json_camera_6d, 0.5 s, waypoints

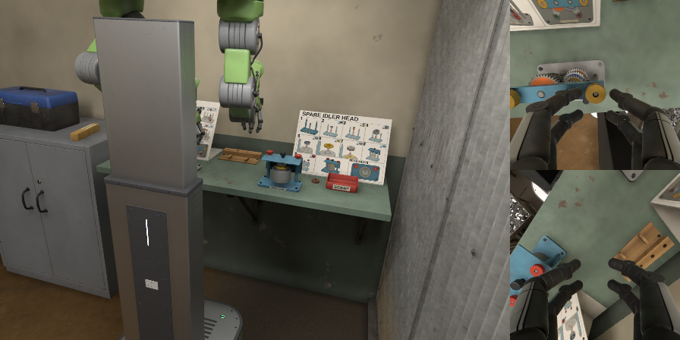R -17 -187 1590, -4 93 37, -46 -35 82, 39, tips 18 -28 146, 18 28 146, -18 27 146, -18 -27 146. L -288 -124 1577, -4 93 37, 92 18 -34, 39, tips 19 28 146, 18 -27 147, -18 -26 146, -18 25 146. Base. Camera 626, 4 -93 -37
{"right": {"position": [-0.017, -0.187, 1.590], "rotation": [-0.889, 0.137, -0.437, -0.456, -0.349, 0.819], "gripper": 0.039, "thumb": [0.018, -0.028, 0.146], "index": [0.018, 0.028, 0.146], "middle": [-0.018, 0.027, 0.146], "ring": [-0.018, -0.027, 0.146]}, "left": {"position": [-0.288, -0.124, 1.577], "rotation": [0.379, -0.330, 0.865, 0.924, 0.180, -0.336], "gripper": 0.039, "thumb": [0.019, 0.028, 0.146], "index": [0.018, -0.027, 0.147], "middle": [-0.018, -0.026, 0.146], "ring": [-0.018, 0.025, 0.146]}, "base": [0.000, 0.000, 0.000]}

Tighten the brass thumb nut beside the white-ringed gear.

{"right": {"position": [-0.017, -0.187, 1.591], "rotation": [-0.889, 0.137, -0.437, -0.456, -0.349, 0.818], "gripper": 0.039, "thumb": [0.018, -0.027, 0.146], "index": [0.018, 0.027, 0.146], "middle": [-0.018, 0.027, 0.146], "ring": [-0.018, -0.027, 0.146]}, "left": {"position": [-0.287, -0.140, 1.572], "rotation": [0.379, -0.330, 0.865, 0.924, 0.180, -0.336], "gripper": 0.044, "thumb": [0.019, 0.030, 0.146], "index": [0.018, -0.030, 0.147], "middle": [-0.018, -0.030, 0.146], "ring": [-0.018, 0.030, 0.146]}, "base": [0.000, 0.000, 0.000]}
